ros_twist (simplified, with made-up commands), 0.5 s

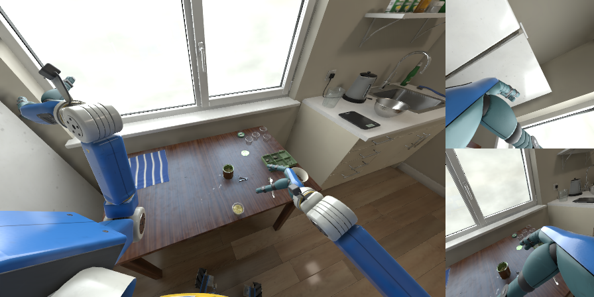R 472 -69 341, 28 77 -57, 94 -34 0, 96, tips 15 -12 123, 21 106 124, 4 106 125. L 411 526 629, 74 65 16, 59 -75 31, 96, tips 15 12 123, 21 -106 124, 4 -106 125. Base. Head 12 43. Camera 134 17 781, 71 15 -68, 20 -98 0

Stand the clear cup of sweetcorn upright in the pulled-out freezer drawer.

right_twist: {linear: {x: 0.000, y: 0.000, z: 0.000}, angular: {x: 0.00, y: 0.00, z: 0.00}}
right_gripper: {position: 0.062}
right_thumb: {thumb_x: 0.001, thumb_y: 0.044, thumb_z: 0.003}
right_index: {index_x: 0.000, index_y: -0.045, index_z: 0.003}
right_middle: {middle_x: 0.000, middle_y: -0.045, middle_z: 0.000}
left_twist: {linear: {x: 0.109, y: -0.058, z: -0.017}, angular: {x: 0.23, y: 0.33, z: -0.35}}
left_gripper: {position: 0.096}
left_thumb: {thumb_x: 0.000, thumb_y: 0.000, thumb_z: 0.000}
left_index: {index_x: 0.000, index_y: 0.000, index_z: 0.000}
left_middle: {middle_x: 0.000, middle_y: 0.000, middle_z: 0.000}
cmd_vel: {linear: {x: 0.000, y: 0.000}, angular: {z: 0.000}}
head: {pan: 0.00, tilt: 0.00}
